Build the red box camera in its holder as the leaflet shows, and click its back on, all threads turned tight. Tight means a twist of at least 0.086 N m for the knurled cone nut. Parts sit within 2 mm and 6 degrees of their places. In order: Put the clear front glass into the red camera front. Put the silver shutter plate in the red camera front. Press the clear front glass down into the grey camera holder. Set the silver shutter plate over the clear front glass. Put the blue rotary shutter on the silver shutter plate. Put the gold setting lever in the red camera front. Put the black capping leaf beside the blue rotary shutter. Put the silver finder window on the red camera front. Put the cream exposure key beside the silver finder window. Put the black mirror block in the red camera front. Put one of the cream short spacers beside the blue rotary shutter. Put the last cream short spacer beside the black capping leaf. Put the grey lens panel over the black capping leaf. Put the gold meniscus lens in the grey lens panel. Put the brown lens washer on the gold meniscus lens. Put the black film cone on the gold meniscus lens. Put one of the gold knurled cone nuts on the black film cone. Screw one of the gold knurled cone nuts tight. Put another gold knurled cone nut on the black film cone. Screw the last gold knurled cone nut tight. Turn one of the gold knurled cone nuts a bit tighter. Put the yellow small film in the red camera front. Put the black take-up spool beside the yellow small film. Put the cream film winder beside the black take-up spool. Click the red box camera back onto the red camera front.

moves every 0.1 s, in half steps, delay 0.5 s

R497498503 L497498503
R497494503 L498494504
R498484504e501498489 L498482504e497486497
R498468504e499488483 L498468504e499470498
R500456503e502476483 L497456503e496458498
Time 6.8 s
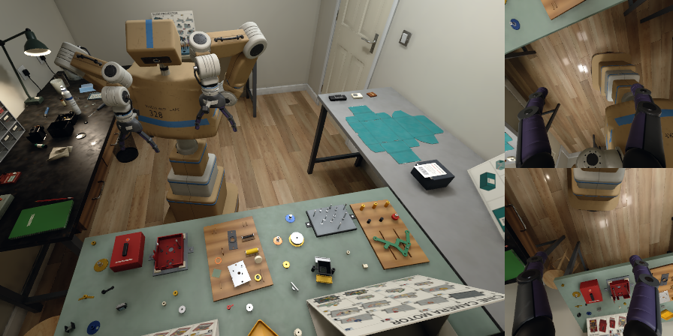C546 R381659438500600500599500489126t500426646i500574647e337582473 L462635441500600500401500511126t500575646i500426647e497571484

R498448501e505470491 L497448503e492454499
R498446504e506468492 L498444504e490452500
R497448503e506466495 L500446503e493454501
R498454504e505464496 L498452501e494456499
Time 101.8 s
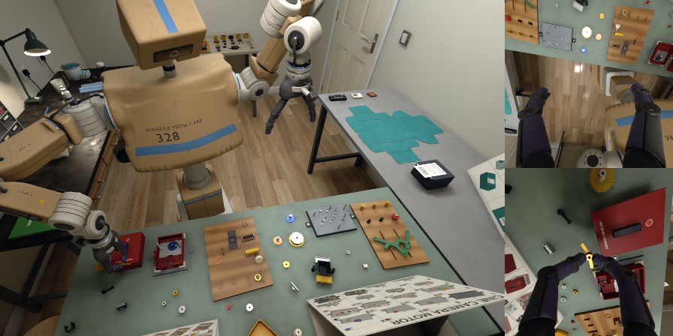C546 R390695337499600496513504599007t500488646i500512646e341600339 L526601397500600500408500461126t500575646i500426647e535537452

R516552513
R501548504
R496528501
hold
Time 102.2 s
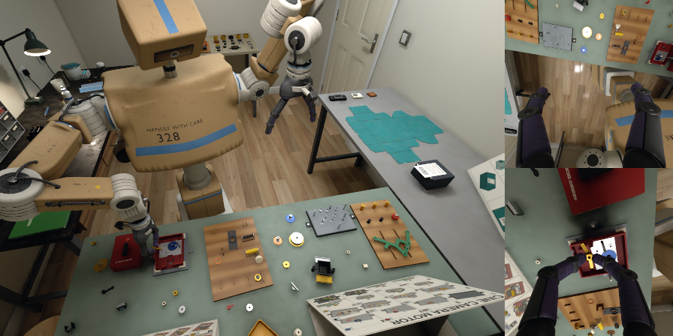C546 R413696350498600495510505599007t500488646i500512646e370600333 L527601397500600500408500461126t500575646i500426647e535537452

R498498501
hold
hold
hold
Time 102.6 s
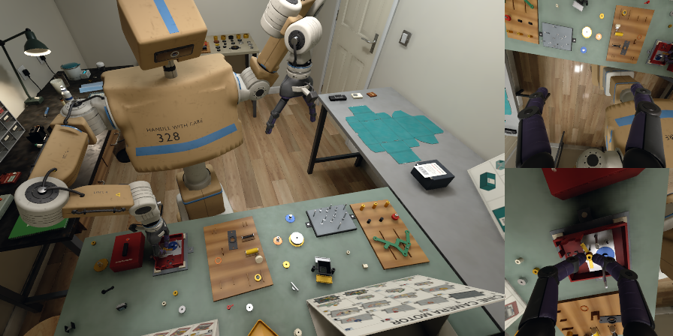C546 R417706353499600495509505599007t500488646i500512646e378608334 L526601397500600500408500461126t500575646i500426647e535537452

R497498500
R496498501
R496498501
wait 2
R498506501501500502500
R498516501
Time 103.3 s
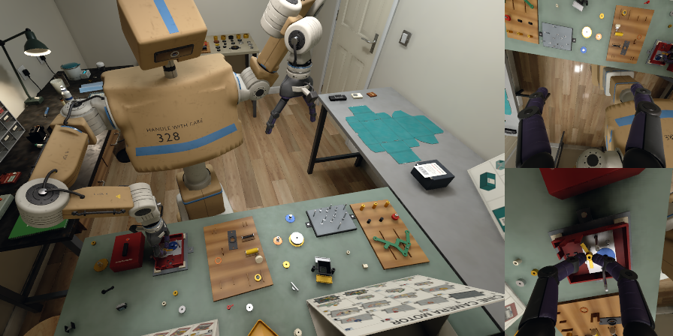C546 R416707352499600495509505599007t500488646i500512646e378609334 L527601397500600500408500461126t500575646i500426647e535537452

R498516501
R500510503
R500504503
hold
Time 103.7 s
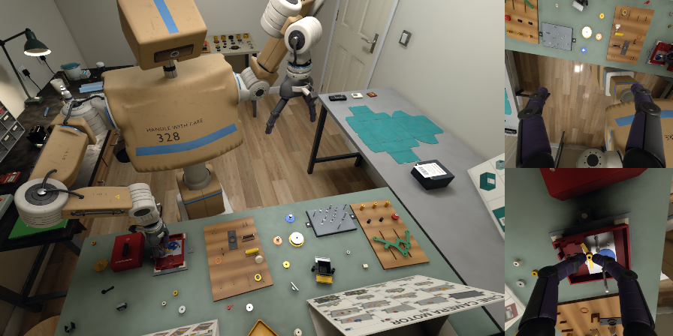C546 R416707352499600495509505599007t500488646i500512646e378609334 L527601397500600500408500461126t500575646i500426647e535537452

R498498501502502499500
hold
R498496501500500500500
hold
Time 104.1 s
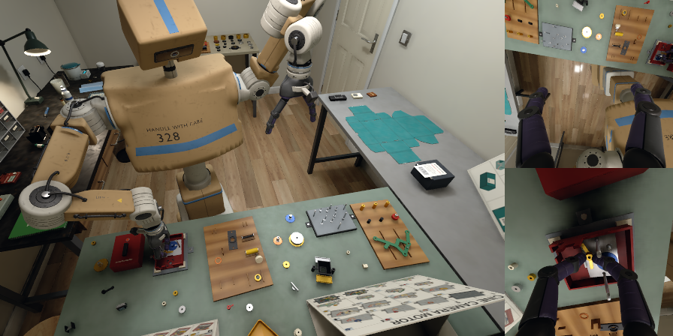C546 R416710352498600495509505599007t500488646i500512646e378611334 L527601397500600500408500461126t500575646i500426647e535537452

R498500501
R498504501
hold
hold
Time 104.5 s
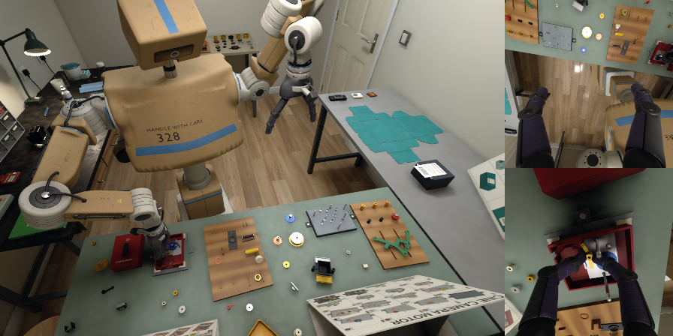C546 R416710352499600496510504599007t500488646i500512646e377612334 L527601397500600500408500461126t500575646i500426647e535537452

Rt500505498i500495499
hold
Rt500503499i500496499
Rt500501500i500498499
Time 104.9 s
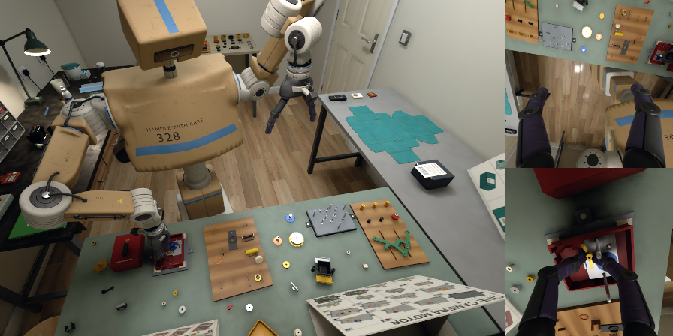C546 R416711352498600496510504599007t500488646i500512646e378612334 L527601397500600500408500461126t500575646i500426647e535537452

Rt500498500i500500499
Rt500496500i500503499
Rt500496500i500504500
Rt500497500
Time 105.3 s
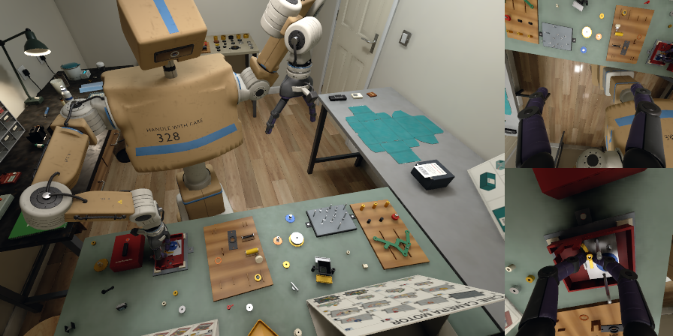C546 R416711352498600496510504599007t500489646i500513647e378612334 L527601397500600500408500461126t500575646i500426647e535537452

Rt500498500i500501500
hold
hold
hold
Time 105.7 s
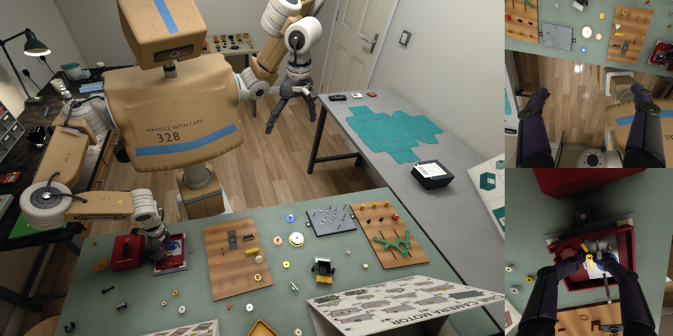C546 R416711352498600496510504599011t500486646i500514647e378612334 L527601397500600500408500461126t500575646i500426647e535537452

R498484504
R498468504
R500446503
R500430500
R498432501
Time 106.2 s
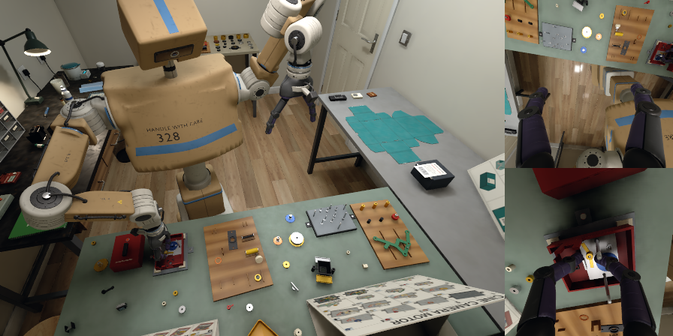C546 R416711352498600496510504599016t500483646i500516647e378612334 L527601397500600500408500461126t500575646i500426647e535537452

R498446501e499458498
R498470501e506472501
hold
hold
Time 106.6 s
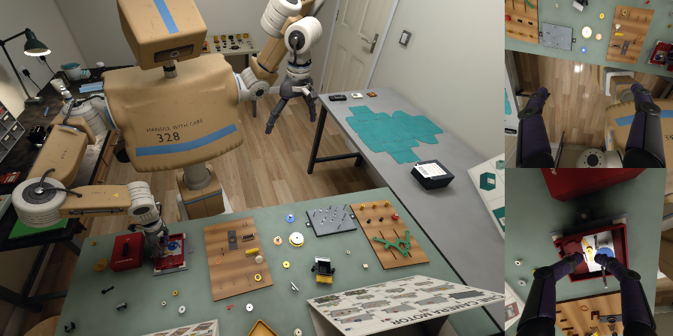C546 R416703353499600496509504599016t500483646i500516646e377608334 L527601397500600500408500461126t500575646i500426647e535537452

hold
R478498489500482500500
R456500472501460502500
R432500455504438502500
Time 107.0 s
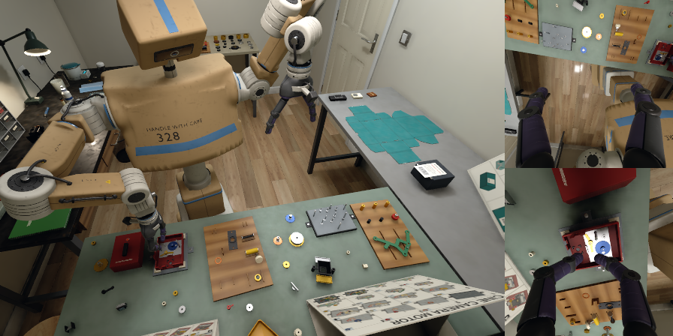C546 R416694352499600496509505599016t500483646i500516646e377599333 L527601397500600500408500461126t500575646i500426647e535536452

R417502444504422502500
R407502437503414500500
R405500435501410502500
R408502439501412502500
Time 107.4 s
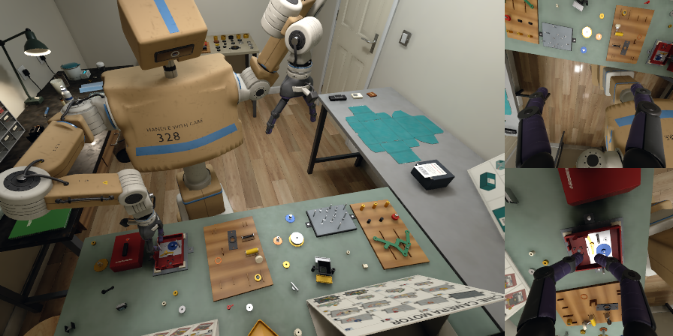C546 R413694351499600496500504600016t500483646i500516646e375599333 L527601397500600500408500461126t500575646i500426647e535537452

R407506437501410502500
R409520437501412502500
R417536444501418502500
R434540458501436502500e476528515
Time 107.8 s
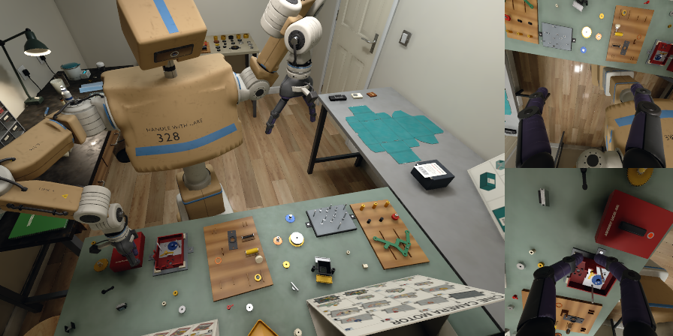C546 R396695338500600498447501585016t500483646i500516646e354598335 L526601397500600500408500461126t500575646i500426647e535537452

R456532472500456500500e485528510
R479516487500478500500e495518504
R493504498497492500500 Le497502497
hold
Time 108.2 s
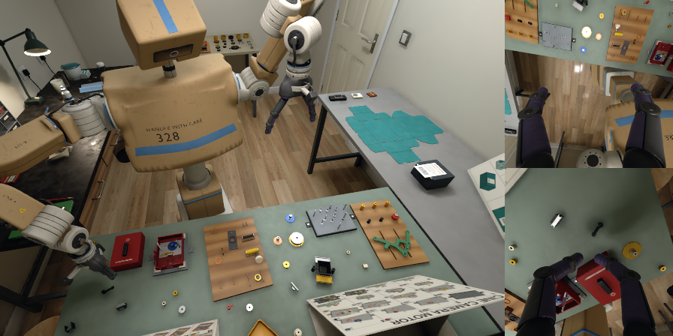C546 R377698325500600500407500538016t500483646i500516646e337598341 L526601397500600500408500461126t500575646i500426647e535537452

hold
hold
hold
R504498502
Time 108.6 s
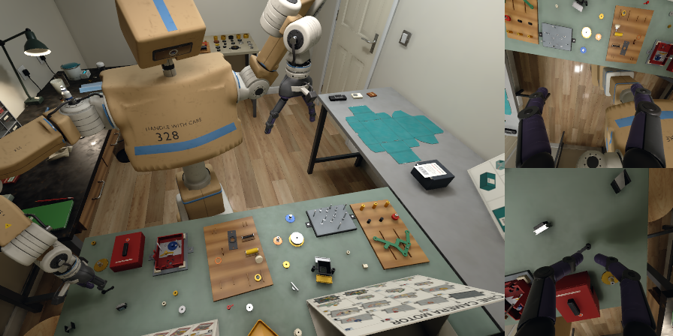C546 R369704319500600501401500512016t500483646i500516646e333602343 L526601397500600500408500461126t500575646i500426647e536536452

R505496503
hold
hold
hold
R500516503500498500500
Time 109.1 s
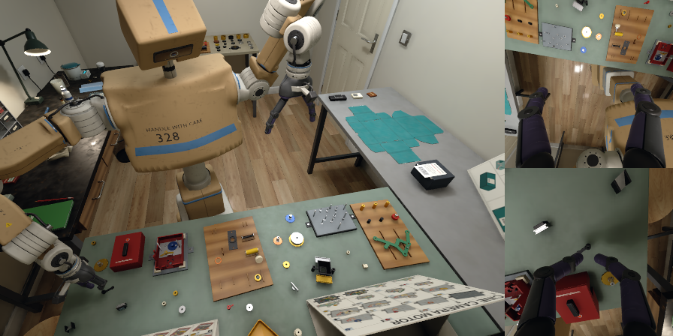C546 R369705319500600500401500511016t500483646i500516646e332603344 L526601397500600500408500461126t500575646i500426647e535537452

R500534503
R500542503500498500500
R500540503500498500500
R501530504
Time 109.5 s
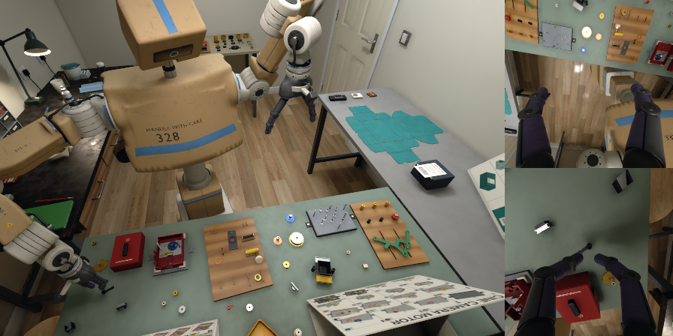C546 R369704320500600500401500511016t500483646i500516646e332603344 L526601397500600500408500461126t500575646i500426647e535537452

R501522504
hold
R501502502
hold
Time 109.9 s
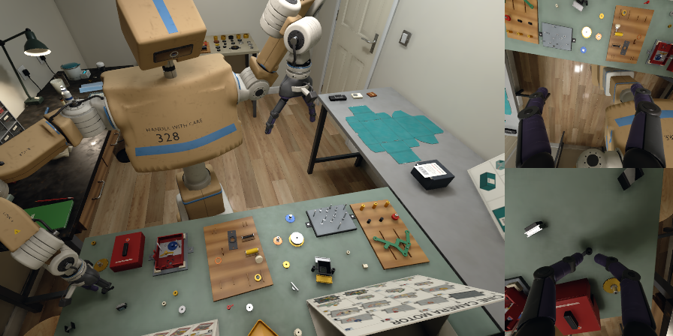C546 R369712319500600500400500510016t500483646i500516646e334606343 L526601397500600500408500461126t500575646i500426647e535537452

hold
Rt500505500i500495500
hold
Rt500505500
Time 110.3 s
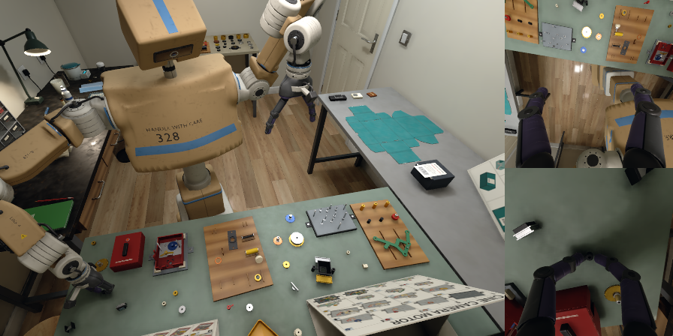C546 R369716320500600500400500509016t500484646i500516646e336609342 L526601397500600500408500461126t500575646i500426647e535537452

Rt500505500i500495500
Rt500502499i500497499
hold
hold
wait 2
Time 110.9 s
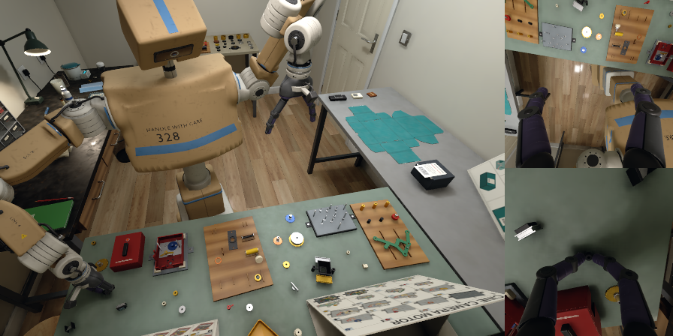C546 R370716320500600500400500509010t500487646i500513647e336609342 L526601397500600500408500461126t500575646i500426647e535537452

R497492503
R497486503
R500474503
R503464503
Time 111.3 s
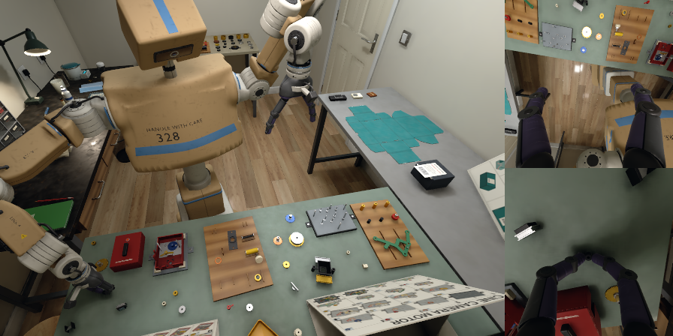C546 R370716320500600500400500509009t500486646i500512647e336609342 L526601397500600500408500461126t500575646i500426647e535537452

R501462502e500476497
R501466502e499478498
R500478503
hold
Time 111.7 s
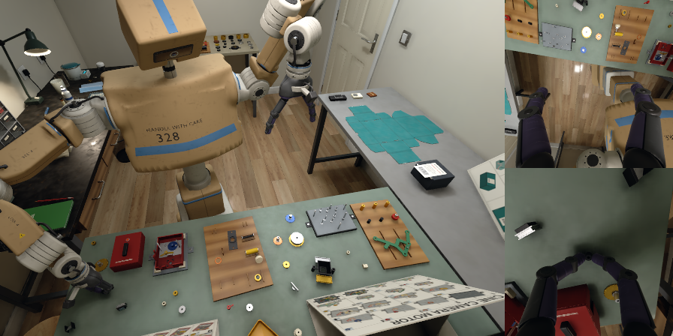C546 R369715320500600500400500509009t500487646i500512647e335609342 L526601397500600500408500461126t500575646i500426647e535537452

R501496502
hold
R503494503
R509474511500506500500
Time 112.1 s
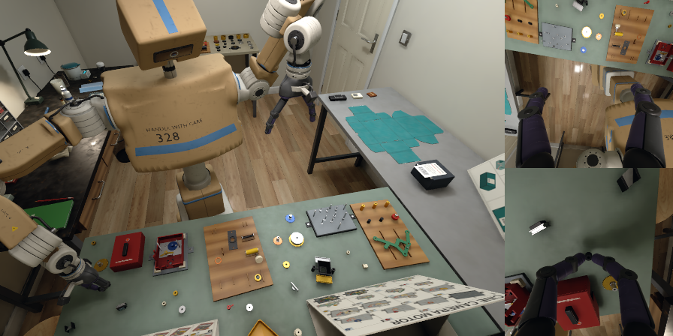C546 R369708320500600500400500509009t500487646i500512647e334604343 L526601397500600500408500461126t500575646i500426647e535537452

R519452520501514502500
R542440541501530502500
R565440563501548504500
R583460579502560506500
R594482586502568506500
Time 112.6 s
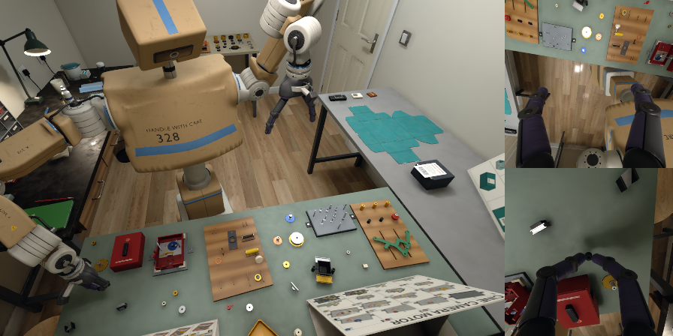C546 R369708320500600500400500509009t500487646i500512647e333604343 L526601397500600500408500461126t500575646i500426647e534537452

R596496592502572506500e605504460
R599498595501574504500e624498465
R599498595499574506500e635498475
R592502590499570506500e638498488
